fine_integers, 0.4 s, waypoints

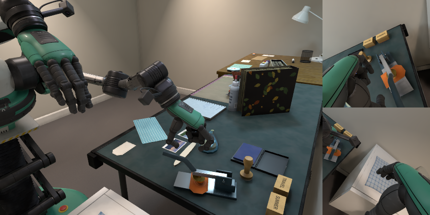R 596 24 278, 0 0 -100, 100 0 0, 96, tips 15 -12 123, 21 106 124, 4 106 125, -13 107 122, -28 104 102. L 755 240 89, -1 -4 -100, -94 -34 2, 33, tips 17 -14 108, 16 -79 108, 6 -44 74, -10 -40 66, -21 -39 60. Camera 1002 -188 429, -57 72 -40, 80 60 -3
59595,2439,27813,-22215,-22211,14,9600,1492,-1201,12307,2112,10563,12425,394,10631,12533,-1256,10666,12163,-2815,10435,10224,75546,24021,8905,25435,-17757,314,3271,1674,-1382,10825,1579,-7927,10827,635,-4380,7376,-966,-3991,6601,-2095,-3898,5953

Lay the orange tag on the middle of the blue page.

59591,2409,27764,-22220,-22212,20,9600,1492,-1200,12307,2112,10562,12425,393,10631,12533,-1256,10666,12164,-2815,10434,10224,78721,24329,1091,24410,-15786,4153,3202,1623,-1468,10779,1535,-7867,10868,637,-4381,7387,-971,-3987,6587,-2112,-3944,5921
